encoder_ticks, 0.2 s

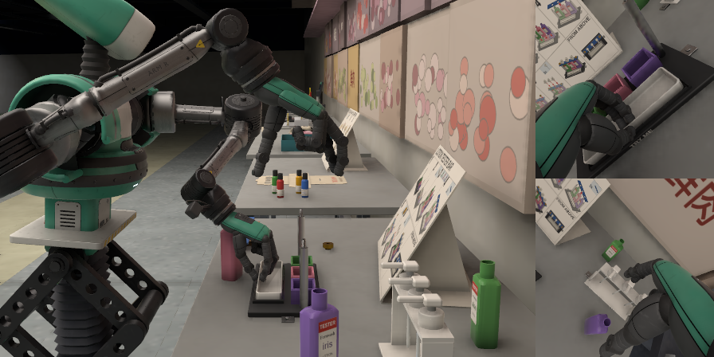R joints 46 85 -13 105 90 -82 6, 458 -409 1161, -1 0 -100, 98 21 0, 96, tips 15 -12 123, 23 106 124, 6 106 125, -10 40 66, -21 39 60. L joints 94 9 -114 116 35 -83 111, 378 -85 885, 13 0 -99, -98 16 -13, 1, tips 16 -40 123, 24 -58 125, 6 -55 125, -10 -43 56, -22 -42 51. Torso joints 285. Base. Camera 447 -1274 1297, -4 98 -17, 100 4 -1
2575,3012,1895,3247,3073,1118,2117,96,15,-12,123,23,106,124,6,106,125,-10,40,66,-21,39,60,3121,2153,748,3372,2441,1107,3315,1,16,-40,123,24,-58,125,6,-55,125,-10,-43,56,-22,-42,51,285,0,0,2048

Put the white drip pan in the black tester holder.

2575,3012,1895,3247,3073,1118,2117,96,15,-12,123,23,106,124,5,106,125,-10,40,66,-21,39,60,3121,2153,749,3372,2441,1107,3315,4,16,-38,123,24,-60,125,6,-57,125,-10,-44,55,-21,-42,51,285,0,0,2048
